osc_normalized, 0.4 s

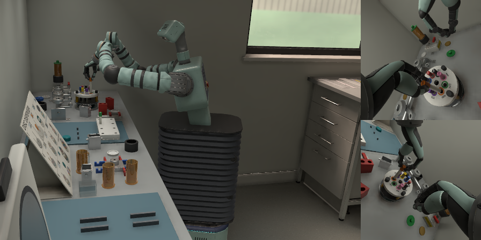R 617 -191 204, 0 0 -100, 77 64 0, 0, tips 14 34 104, 18 45 104, 4 44 104. L 619 -55 180, 0 0 -100, -96 29 0, 8, tips 12 -29 104, 20 -50 105, 5 -49 105. Base. Camera -25 2100 713, 6 -95 -32, -99 -8 6

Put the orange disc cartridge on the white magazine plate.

[-0.004, 0.009, 0.007, 0.000, 0.000, 0.000, 1.00, 0.000, 0.000, 0.000, 0.000, 0.000, 0.000, 0.000, 0.000, 0.000, -0.004, 0.010, 0.000, 0.000, 0.000, 0.000, 1.00, 0.000, 0.000, 0.000, 0.000, 0.000, 0.000, 0.000, 0.000, 0.000, 0.000, 0.000, 0.000]
